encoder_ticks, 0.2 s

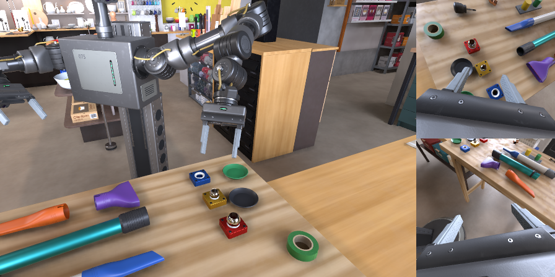R joints 86 29 -63 121 -65 0 -98, 469 4 157, 13 74 -66, 96 7 26, 110. L joints 29 118 -38 119 -38 2 -60, 411 614 128, 60 6 -80, 14 -99 3, 70. Torso joints 624. Camera 933 780 458, -83 -31 -47, -35 94 0
3023,2381,1333,3424,1305,2045,937,110,2375,3394,1611,3398,1612,2076,1370,70,624

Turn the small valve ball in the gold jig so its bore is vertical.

done
